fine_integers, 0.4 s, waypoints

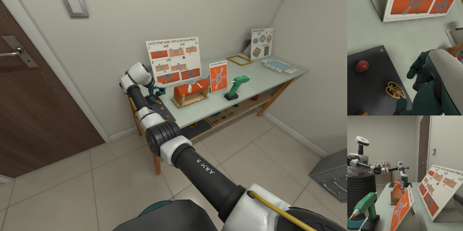R 710 -149 46, -13 -6 -99, 64 -77 -4, 22, tips 16 21 106, 16 73 108, 6 43 74, -10 40 66, -22 39 60. Base. Camera 166 -31 502, 62 -27 -74, -34 -94 6
71031,-14903,4550,29364,10712,-2179,2173,1645,2126,10623,1648,7257,10803,638,4341,7391,-1005,4027,6580,-2172,3923,5963,0,0,0

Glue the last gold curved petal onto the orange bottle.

71169,-15030,1765,29470,10613,-2289,1870,1645,2326,10623,1679,6907,10708,640,4343,7402,-1007,4030,6588,-2149,3924,5971,-5,-9,2
